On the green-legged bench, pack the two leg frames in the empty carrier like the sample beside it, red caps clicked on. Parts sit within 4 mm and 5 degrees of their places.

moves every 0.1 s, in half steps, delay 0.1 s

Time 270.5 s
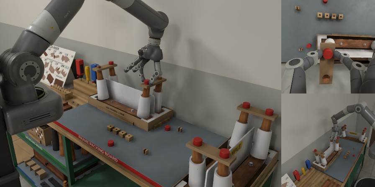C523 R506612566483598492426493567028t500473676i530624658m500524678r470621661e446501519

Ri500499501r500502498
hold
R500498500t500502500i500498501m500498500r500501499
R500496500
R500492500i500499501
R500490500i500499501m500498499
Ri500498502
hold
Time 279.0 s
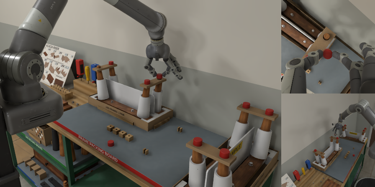C523 R521604571512594533598494482024t500474675i530595676m500521677r470602674e429495525

R502486563500550500500
R503500551500540500500
R502520531500526497500
R502526514501514498500e489526526
Rt500507498m500489496e493512513
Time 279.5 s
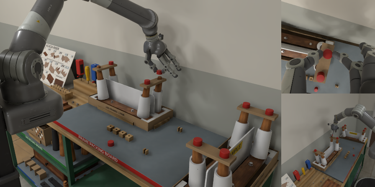C523 R522605584523594526585493448024t500474675i530595677m500521677r470602674e419503537

R500502500t500504499m500493498
Ri500503498m500495498r500508495
Rt500504499i500505497r500509494
Ri500505497
Ri500504498r500506496
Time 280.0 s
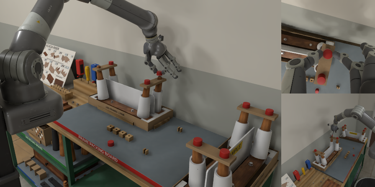C523 R522606584523594526585494447025t500474676i530599674m500522677r470606672e418504539

R500504497
R500512497
R500516497i500502499r500503498
R500514497
R500514497
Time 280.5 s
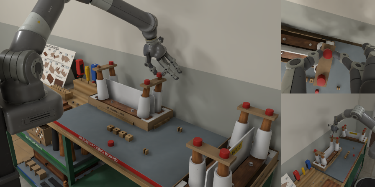C523 R521609584523594526585494447025t500474676i530602673m500522677r470611668e419505539

R498516499
R500512500
R500506500
hold
hold
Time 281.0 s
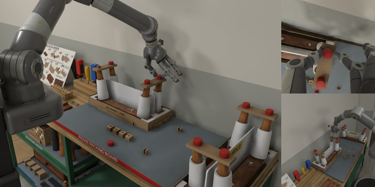C523 R522611583523594526585494447025t500474676i530602672m500522677r470612668e419506540

hold
Rt500502499m500497499
Rt500499500m500499500
Rt500498500m500501500
Rt500497500m500503500
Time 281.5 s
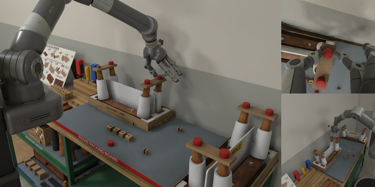C523 R521611583523594526585494447026t500473676i530602672m500523677r470612668e419506540

Rt500497500m500503500
hold
Ri500509495m500502500r500505496
Ri500514491m500502501r500507495
R500490500i500515490m500502501r500506496
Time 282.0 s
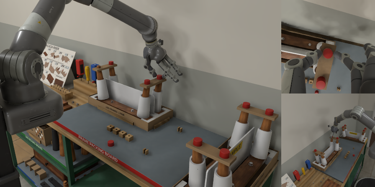C523 R521611583523594526585494447033t500470676i530607670m500526677r470613667e419506540

R502474501i500513490r500505496
R511468495i500509493m500501500r500506495
R526476481
R535492476i500503498r500505496
R531504480r500504496
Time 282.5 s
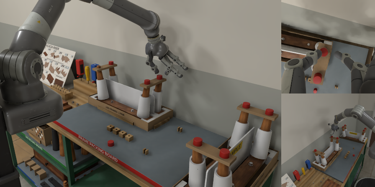C523 R525606581524594526585493447035t500470676i530624658m500528678r470621660e420504538

R519514487
R506518495r500504497
R500526497i500501499r500505496
R498534499t500499501i500502498r500503497
R498536499
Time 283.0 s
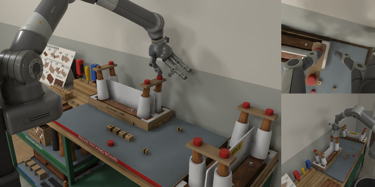C523 R528608579523593528585495447033t500471674i530623659m500528678r470625657e425505537

R501536498t500497502
R502524497t500496503r500503497
R503504495t500495503
R496492502t500495503
R477488515495500497500t500496502
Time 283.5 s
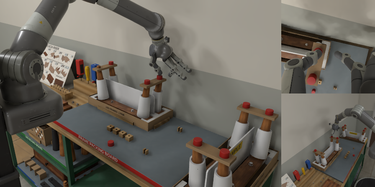C523 R528607579522594527585495447036t500469676i530623659m500528678r470622659e424504537

R465494524t500498501
R469510522t500501499
R482528514t500502499
R494536505
R497528500
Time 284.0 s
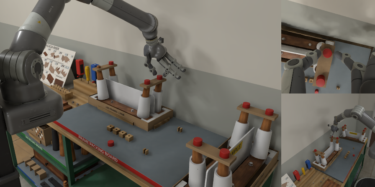C523 R522610584523594526585493447036t500468676i530623659m500528678r470622659e419505539

Re498508506
R501502498
hold
hold
Rt500506500i500502498m500495500r500502498
hold
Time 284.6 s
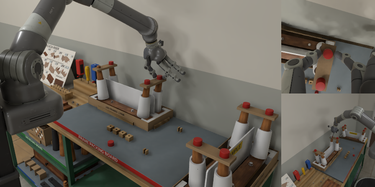C523 R522613583523594526585494447036t500469676i530623659m500528678r470622659e420506540

Rt500506500m500495500
Rt500502500i500502498m500498500r500502498
Rt500501499i500501499r500502498
R500500500r500501499
R500498500i500501499
R500494500
R500492500
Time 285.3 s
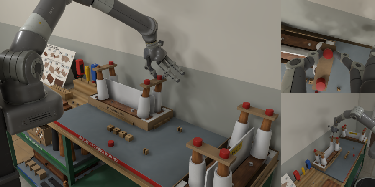C523 R522612584523594526585494447027t500473676i530621661m500524678r470620661e419506540

R500492500
R500494500
R500496500
Rt500501500
hold
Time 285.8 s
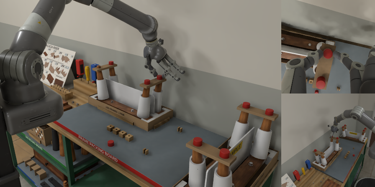C523 R522611584523594526585493447027t500474676i530620661m500524678r470620661e419506539

hold
R500498500i500504497r500504497
R500492500t500497500i500505496m500503500r500505496
R500474500t500493500m500507500
R498456499t500492500m500508500
R496434495i500502498r500502498
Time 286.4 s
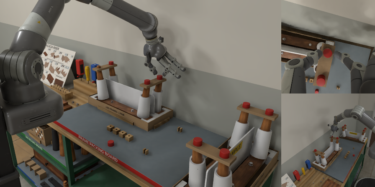C523 R522607584523594526585493447035t500470676i530623659m500528678r470623659e419505539

R491426489498502503500
R471460465491506509500
R449506441486512512500
R438536431484514516500e468496504
R438548429483514517500
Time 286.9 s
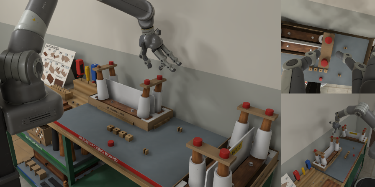C523 R512599572517597517581496441043t500466676i530623659m500532678r470623659e411498534

R440554430483514517500
R441554428481512516500
R439552427481512516500
R438554429483514517500
R438554429484514516500
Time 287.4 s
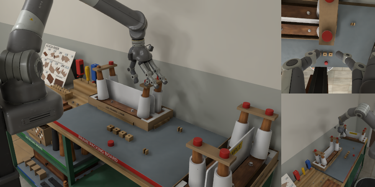C523 R495613552504600500573497432043t500466676i530623659m500532678r470623659e406499536

R438554429484512516500e490518517
R440552430483512517500
R440552430483514517500
R441550431484514516500
R440550430484514516500
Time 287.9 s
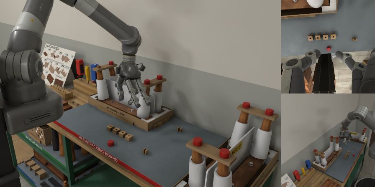C523 R479627534490599487565497424043t500466676i530623659m500532678r470623659e405502539

R441552431482512514500
R448558436484512516500
R460568452489510512500
R477578471493506507500
R488582486e526562536
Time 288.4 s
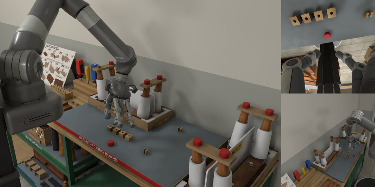C523 R465644518476594476557494418043t500466676i530623659m500532678r470623659e409511545

R495580497e524560532
R500564500e521546522
R502546501e515532513
R500524500
hold
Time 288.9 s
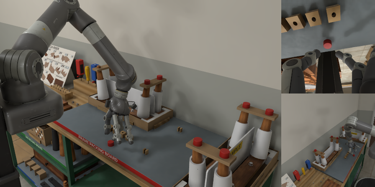C523 R464662516475593475557493418043t500466676i530623659m500532678r470623659e416526553

R500500500
hold
R500502500
R500512500
R501524498
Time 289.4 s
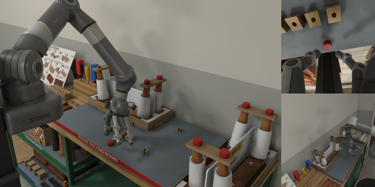C523 R464662516475594475557493418043t500466676i530623659m500532678r470623659e416526553

R503528500
R503528500
R501524498
R498518499
R500510500
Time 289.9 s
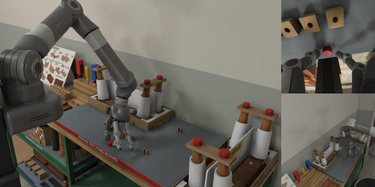C523 R465669516475594475557493418043t500466676i530623659m500532678r470623659e419531555

hold
hold
Rt500508501i500502498m500491500r500502498
Rt500511501m500488500
Rt500505500m500497500
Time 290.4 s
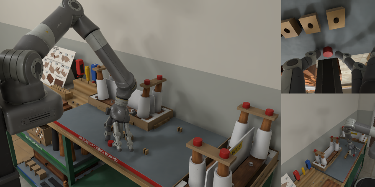C523 R464670517475594476557494418033t500469677i530622659m500525678r470622659e420531555

Rt500506498i500501499m500494498r500501499
Rt500511497i500498501m500489496r500498501
Rt500513496i500494505m500485495r500494505
Rt500512497i500493506r500493506
Ri500494504r500494504
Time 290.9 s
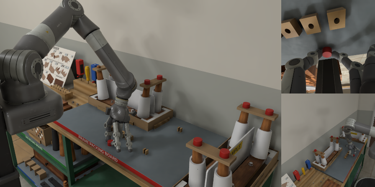C523 R465670517475594476557494418024t500472676i530615666m500520677r470615666e420531555

R500492500i500495504r500495504
R499476504i500495503r500495503
R493462524500502500500t500507498i500494504m500492498r500494504
R486454554500506500500t500504499i500496502m500496499r500496502
R481452575500510500500
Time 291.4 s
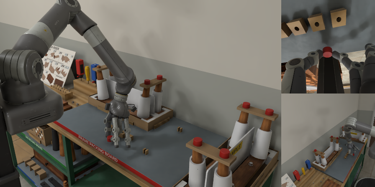C523 R464664520475594476555494417024t500473676i530607671m500521677r470607671e417528554

R478448585500510500500t500505499i500499501m500493498r500499501e442478498
R478446590500510500500i500496502m500491497r500496502e446480496
R478446590499510502500t500507498i500496502m500489496r500496502
R478446590499510502500t500508498i500499500m500488496r500499500
R478446590500510500500t500509497i500497501m500487495r500497501
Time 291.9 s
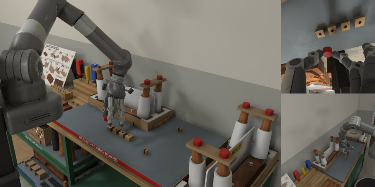C523 R457649544473594478547493412024t500473676i530602673m500521677r470602673e402521552

R478446590502510501500i500496502r500496502
R478446590500512503500i500495502r500495502
R478448590500512503500i500495502r500495502
R478448590500510500500m500487495
R476446589500510500500e483500500
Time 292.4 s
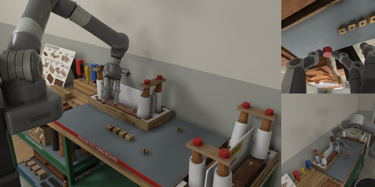C523 R450632572471594481537493407024t500474676i530596676m500521677r470596676e394516550

R477446587502510501500e489504502
R479448588502510501500
R478446590502510501500
R478446590502510501500
R479448588502510501500
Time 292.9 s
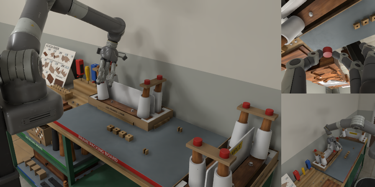C523 R444619595470594484529493404024t500474676i530595676m500521677r470595676e392517550

R479448588500512503500
R477446587500512503500
R478446590502510501500
R478446590503510500500
R480464579502510501500
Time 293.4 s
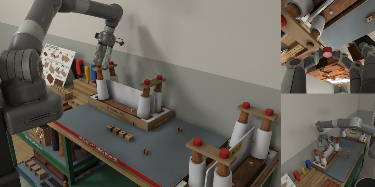C523 R438603619468594487519493402024t500474676i530595676m500521677r470595676e397522553

R484490564502508501500
R490518542
R497536518502502501500
R500534503t500507498m500489496
R501518498t500506498i500499501m500490497r500499501
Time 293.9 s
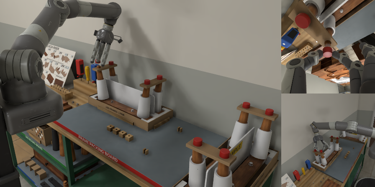C523 R434605632467594488514492401024t500474676i530595676m500521677r470595676e403531557

Rt500503499m500495498
Ri500503499r500503499
Ri500505497r500505497
Ri500506497r500506497
hold
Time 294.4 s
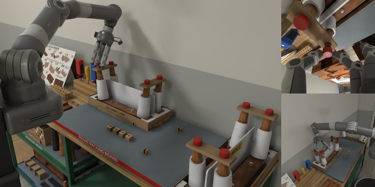C523 R435606632467594489514493401025t500473676i530599674m500521677r470599674e403532557

R501502498
R502510497
R501516498
R500516500i500501499m500494499r500501499
R501514498
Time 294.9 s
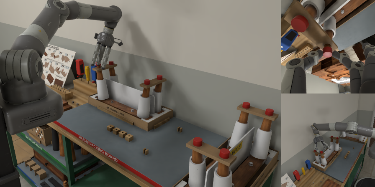C523 R435609631467594489514493401025t500473676i530601673m500521677r470601673e403532558

R501514498
R500510500
R500504500
R500500500
hold
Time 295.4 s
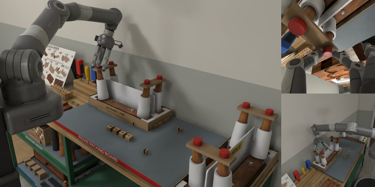C523 R435611631467594489514493401025t500473676i530602672m500522678r470602672e403534558

hold
Rt500502500m500497499
Rt500499500m500499500
Rt500498500m500502500
Rt500497500m500503500
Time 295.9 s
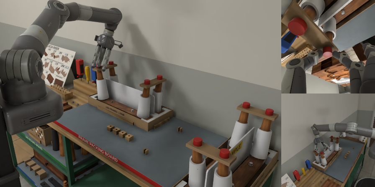C523 R435611631467594489514493401027t500472676i530602672m500523678r470602672e403534558

Rt500497500m500504500
Rt500498500i500503499m500504500r500503499
Ri500512493m500503500r500512493
Ri500515490m500502500r500515490
R500492500i500514489r500514489
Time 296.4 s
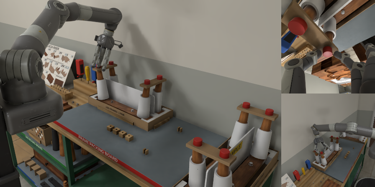C523 R435611631467594489514493401035t500469676i530612667m500527678r470612667e403534558

R500476500i500511492m500501500r500511492e497496498
R504468488i500507494r500507494
R508476469i500504497r500504497
R507490459
R507502463i500501499r500501499
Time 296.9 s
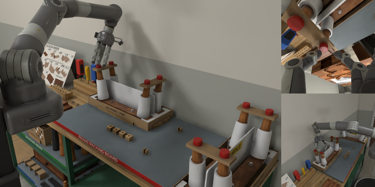C523 R436606626467594489514494401035t500469676i530624657m500528678r470624657e399528556

R503512478
R503520492
R501526498
R500532500
R500536500
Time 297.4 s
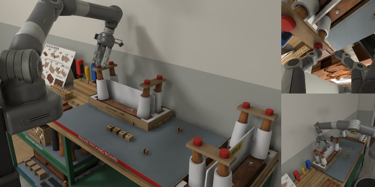C523 R436607624467594491514496401034t500471675i530624657m500528678r470624657e398526555

Rt500497502
R501522496
R502504494t500495503
R499492504t500495503
R494488525
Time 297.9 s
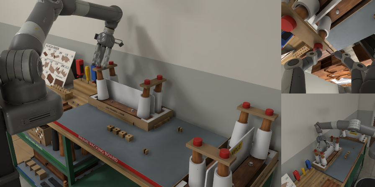C523 R436607624467594490514495401036t500469676i530624657m500528678r470624657e398526555

R492494539t500499501
R494512535t500501499
R495526524t500502499
R499534509
R500528500
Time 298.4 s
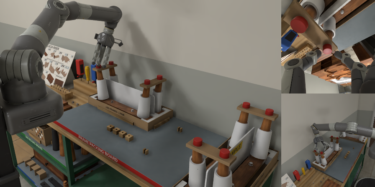C523 R435611631467594488514493401036t500469676i530624657m500528678r470624657e403534558

hold
hold
hold
R500500500
Rt500504500m500496500
Rt500505500m500495500
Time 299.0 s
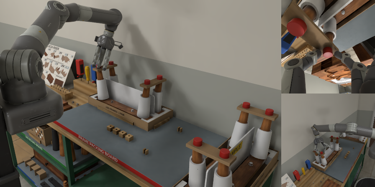C523 R435612631467594489514493401036t500469676i530624657m500528678r470624657e402534558

Rt500505500
Rt500501500m500499500
Ri500498502m500501500r500498502
Rt500500499i500497503r500497503
hold
Ri500498502r500498502
Ri500498501r500498501
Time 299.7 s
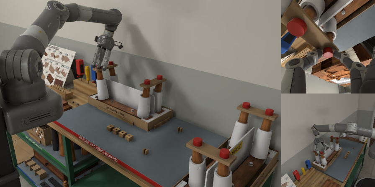C523 R435612631467594489514493401031t500471676i530622659m500525678r470622659e402534558

Rt500501500i500499501r500499501
hold
hold
Ri500501499r500501499
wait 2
Ri500499500r500499500
Ri500498501r500498501
hold
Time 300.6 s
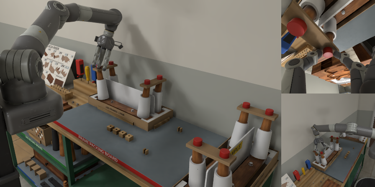C523 R435612631467594489514493401031t500471676i530620661m500525678r470620661e402534558

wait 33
R500496500
R500492500
R500490500
R501492498
Rt500502500m500499500
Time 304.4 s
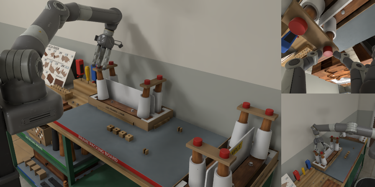C523 R435611631467594489514493401030t500471676i530620661m500525678r470620661e402534558

R500498500t500503500i500505496m500497500r500505496
Rt500501500i500504497m500498500r500504497
Rt500501500i500501499r500501499
Rt500496500i500501499m500505500r500501499
R500498500t500488500m500513500
R500492500t500485500m500516500
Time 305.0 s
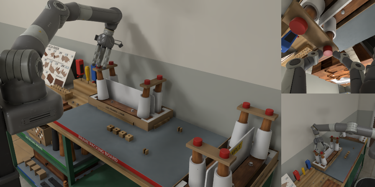C523 R435611631467594489514493401031t500471676i530623658m500526678r470623658e403534558

R500476500t500488500i500501499r500501499
R500458497
R499438494
R498424489m500501500
R492434463e471446475
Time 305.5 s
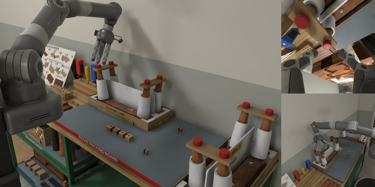C523 R435599631467594489514493401059t500458676i530624657m500540678r470624657e403527555

R484454432e443432467
R477470415e434428458
R479480409
R482488411
R482490416
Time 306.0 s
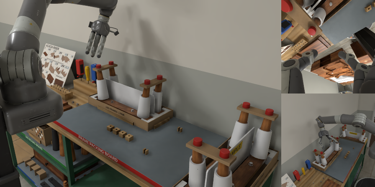C523 R431590613467594490513494401059t500458676i530624657m500540678r470624657e390511546

R484490430
R489492450
R496498475
hold
R500502500
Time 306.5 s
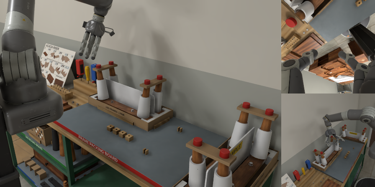C523 R427587597467594490514494401059t500458676i530624657m500540678r470624657e382501536

hold
hold
hold
hold
hold
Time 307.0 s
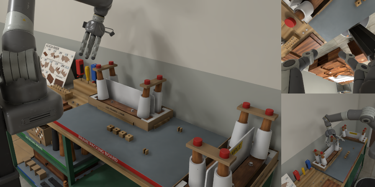C523 R427588597467594489514493401059t500458676i530624657m500540678r470624657e382501537

hold
hold
hold
hold
hold
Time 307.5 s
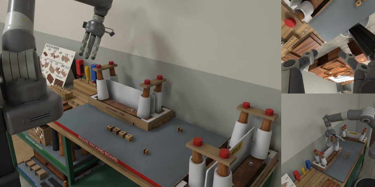C523 R427588597467594489514493401059t500458676i530624657m500540678r470624657e382501537

done
